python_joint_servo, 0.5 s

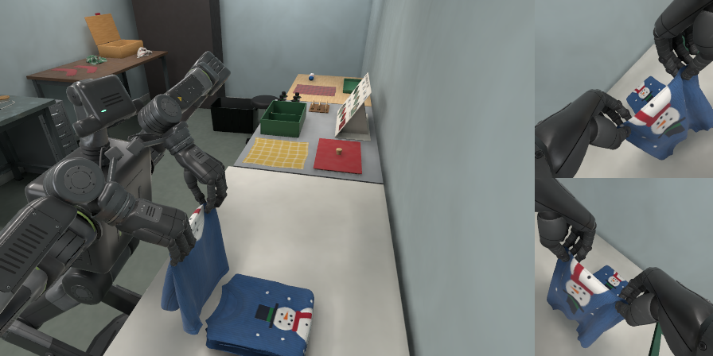R joints 145 75 -82 136 -72 86 -117, 325 -213 302, 3 20 -98, 99 14 5, 0, tips 19 44 122, 19 59 126, 3 56 125, -13 51 121, -27 53 110. L joints 147 13 -88 112 100 -79 85, 345 -73 302, 0 0 -100, -95 31 0, 2, tips 14 -41 123, 25 -57 126, 3 -58 126, -13 -52 122, -28 -52 110. Torso joints 182. Base. Camera 555 -647 747, -10 84 -53, 99 12 1
right.servo_j([2.532, 1.306, -1.436, 2.380, -1.265, 1.504, -2.038])
right.gripper.move(0.000)
right.move_thumb(0.019, 0.044, 0.122)
right.move_index(0.019, 0.059, 0.126)
right.move_middle(0.003, 0.056, 0.125)
right.move_ring(-0.013, 0.051, 0.121)
right.move_little(-0.027, 0.053, 0.110)
left.servo_j([2.559, 0.227, -1.535, 1.959, 1.748, -1.386, 1.486])
left.gripper.move(0.002)
left.move_thumb(0.014, -0.041, 0.123)
left.move_index(0.025, -0.057, 0.126)
left.move_middle(0.003, -0.058, 0.126)
left.move_ring(-0.013, -0.052, 0.122)
left.move_little(-0.028, -0.052, 0.110)
torso.move(0.182)
base.move(0.000, 0.000, 0.000)

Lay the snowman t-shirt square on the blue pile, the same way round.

right.servo_j([2.458, 1.325, -1.471, 2.389, -1.351, 1.447, -2.066])
right.move_thumb(0.019, 0.069, 0.109)
right.move_index(0.020, 0.040, 0.117)
right.move_middle(0.004, 0.047, 0.121)
right.move_little(-0.027, 0.054, 0.110)
left.servo_j([2.517, 0.220, -1.587, 1.962, 1.687, -1.345, 1.488])
left.gripper.move(0.000)
left.move_thumb(0.019, -0.070, 0.108)
left.move_index(0.020, -0.039, 0.118)
left.move_middle(0.004, -0.048, 0.121)
left.move_little(-0.027, -0.052, 0.110)
